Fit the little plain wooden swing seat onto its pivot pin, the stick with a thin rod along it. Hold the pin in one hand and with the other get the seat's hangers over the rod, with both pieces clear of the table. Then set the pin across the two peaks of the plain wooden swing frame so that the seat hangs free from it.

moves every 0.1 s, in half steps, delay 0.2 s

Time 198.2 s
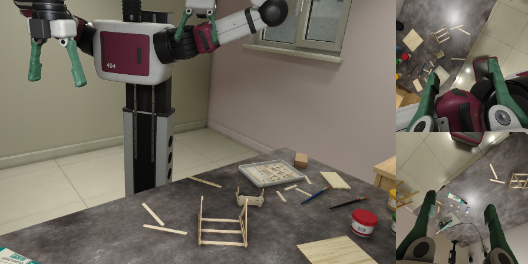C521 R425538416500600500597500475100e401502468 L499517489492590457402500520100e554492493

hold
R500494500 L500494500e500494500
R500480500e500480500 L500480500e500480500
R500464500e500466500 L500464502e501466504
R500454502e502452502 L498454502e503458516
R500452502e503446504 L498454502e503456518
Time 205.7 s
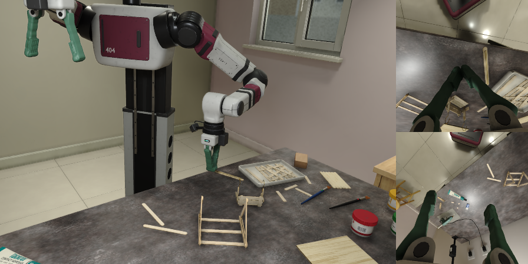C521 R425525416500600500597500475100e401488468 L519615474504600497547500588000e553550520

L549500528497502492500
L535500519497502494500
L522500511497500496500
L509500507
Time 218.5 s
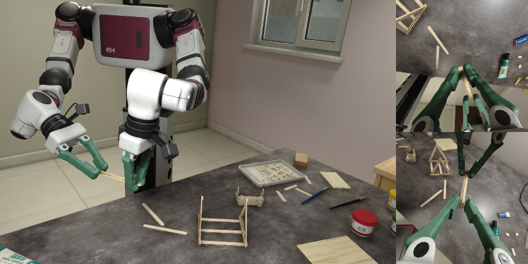C521 R450585405576555465458501409010e395552482 L471586395487599506458500409009e499538448

hold
hold
hold
L502500500500500500514
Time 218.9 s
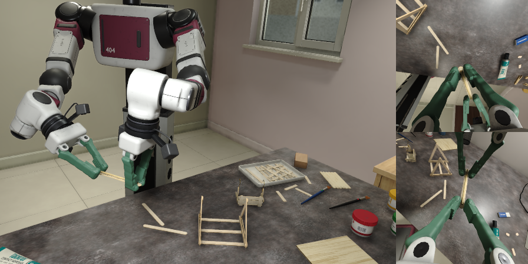C521 R450585405576555465458501409009e395552482 L471586395487599506458500409009e499538448

hold
hold
hold
hold
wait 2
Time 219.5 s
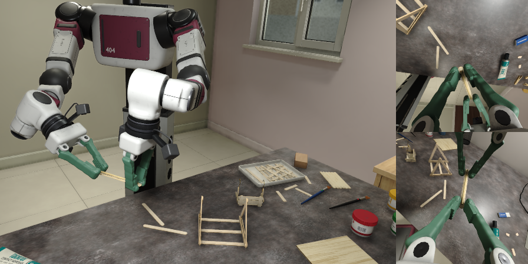C521 R450585405576555465458501409008e395552482 L471586395487599506458500409012e499538448

hold
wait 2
L504492499500500500540
L512482498498500498540
L523478504495500497540
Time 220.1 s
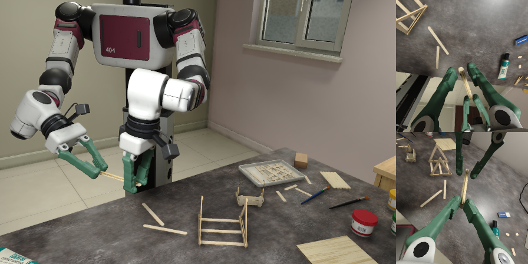C521 R450585405576555465458501409008e395552482 L471586395487599506458500409023e499538448

L533480515493500495540
L541484528487502492540
L549492543482502487540
R500498502 L554502556475504484540
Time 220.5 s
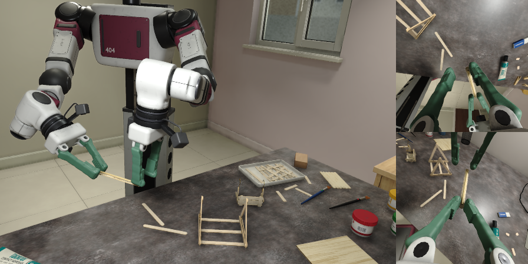C521 R450585405576555465458501409008e395552482 L477582397490600501458497409035e503540449

L551512565473508484540
L552516571475512482540
L552516571478514479534
R500500500 L552516571484518478500
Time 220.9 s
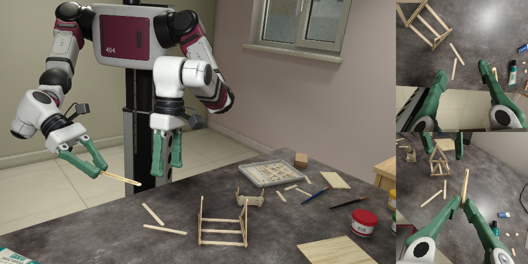C521 R450585405576555465458501409008e395553482 L488583409502598482453485413071e517552461

L554518568489520480500
L555520566491526481500
L559524561492530485500
L564528556496536488500
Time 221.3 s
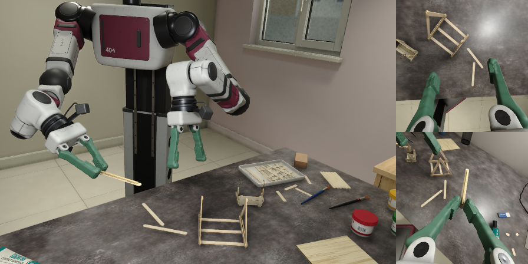C521 R450585405576555465458501409008e395553482 L500586424513594468438482423100e532558478

L568532554498540490500
L569536550501540492500
L568536546501540492500
L570536545501540492500
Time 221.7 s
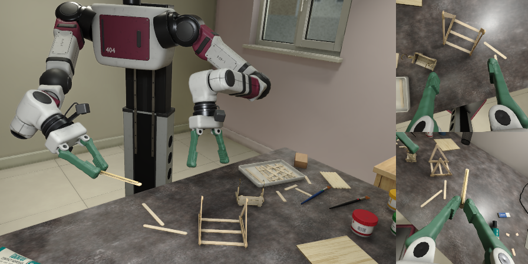C521 R450585405576555465458501409008e395553482 L514593437511591461418486445100e550549496

L570536545499540492500
L572536543496540490500
L570536541494538489500
L559530537492534491500
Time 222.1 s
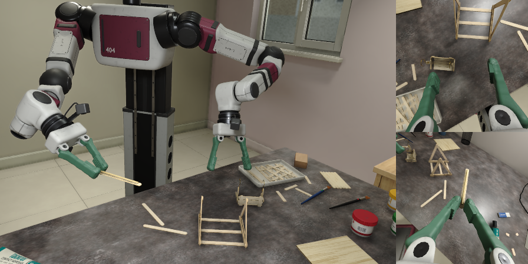C521 R450585405576555465458501409008e395553482 L530601447505591458404493473100e562529510

L548524531495528493500
L534518521497518492500
L520512513497510494500
L509506505498506498500
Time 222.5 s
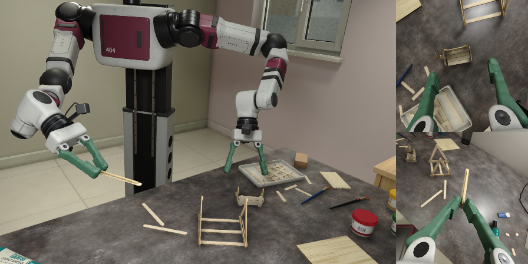C521 R450585405576555465458501409008e395553482 L543607454500589454400499496100e565519518

hold
L500500500
hold
hold
